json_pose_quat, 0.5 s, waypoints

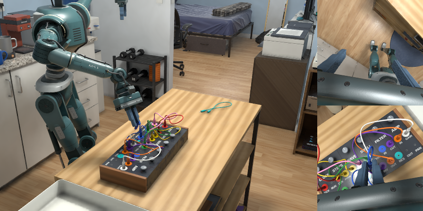R 482 -564 969, 37 -35 -86, -70 -71 -1, 11. L 331 252 1266, 0 0 -100, 0 -100 0, 110. Base. Camera 622 -1843 1621, -3 91 -41, 100 4 1
{"right": {"position": [0.482, -0.564, 0.969], "rotation": [0.095, 0.892, -0.367, 0.245], "gripper": 0.011}, "left": {"position": [0.331, 0.252, 1.266], "rotation": [0.000, 1.000, 0.001, 0.000], "gripper": 0.110}, "base": [0.000, 0.000, 0.000]}

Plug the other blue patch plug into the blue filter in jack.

{"right": {"position": [0.487, -0.632, 0.947], "rotation": [0.079, 0.892, -0.190, 0.402], "gripper": 0.000}}
